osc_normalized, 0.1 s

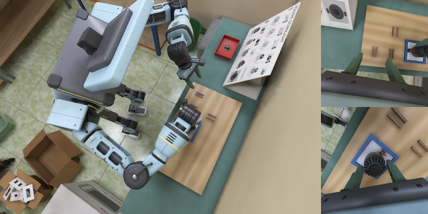R 528 -135 67, 1 0 -100, 81 59 0, 60. L 524 84 138, 46 -17 -87, -35 -94 0, 60. Base. Camera 530 -347 1025, -16 28 -95, 97 22 -10

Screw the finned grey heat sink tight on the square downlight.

[-0.001, 0.002, -0.003, 0.000, 0.004, 0.325, -0.09, 0.000, 0.000, 0.000, 0.000, 0.000, 0.000, -0.09, 0.000, 0.000, 0.000]
